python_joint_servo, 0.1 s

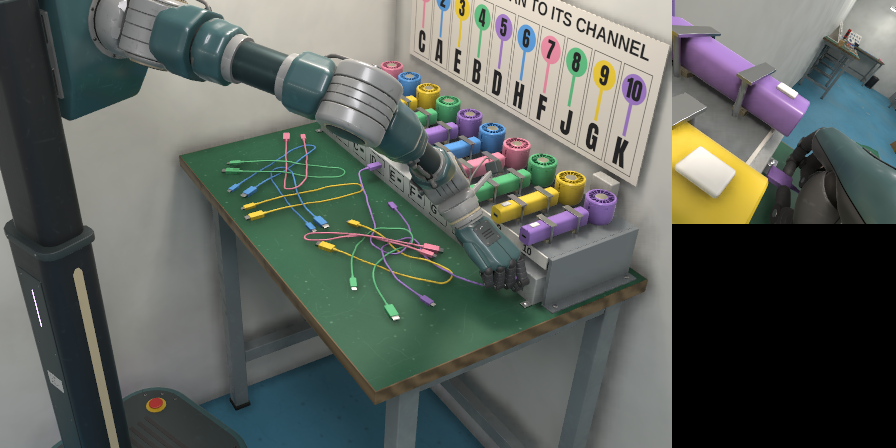R joints 63 80 -107 84 -141 64 -38, 383 -628 25, 16 -13 -98, -23 -97 9, 3, tips 17 34 105, 18 59 108, 7 45 62, -10 44 56, -22 42 51. Torso joints 767. Base. Camera -657 -1131 892, 63 54 -55, 65 -76 0
arm.servo_j([1.103, 1.390, -1.866, 1.467, -2.458, 1.110, -0.657])
arm.gripper.move(0.003)
arm.move_thumb(0.017, 0.034, 0.105)
arm.move_index(0.018, 0.059, 0.108)
arm.move_middle(0.007, 0.045, 0.062)
arm.move_ring(-0.010, 0.044, 0.056)
arm.move_little(-0.022, 0.042, 0.051)
torso.move(0.767)
base.move(0.000, 0.000, 0.000)

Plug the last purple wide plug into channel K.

arm.servo_j([1.104, 1.373, -1.862, 1.451, -2.468, 1.117, -0.650])
arm.gripper.move(0.000)
arm.move_thumb(0.020, 0.052, 0.096)
arm.move_index(0.022, 0.041, 0.095)
arm.move_little(-0.021, 0.042, 0.051)
